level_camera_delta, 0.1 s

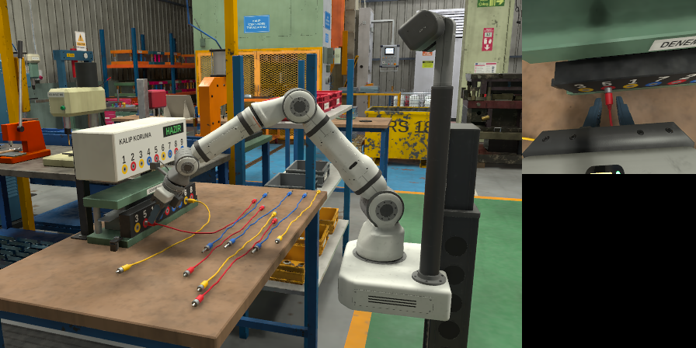R -342 451 1402, -52 84 17, 32 1 95, 26. Base. Camera 1381, 0 22 98, 100 1 0

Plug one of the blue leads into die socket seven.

R522476492500495500500 B500500500
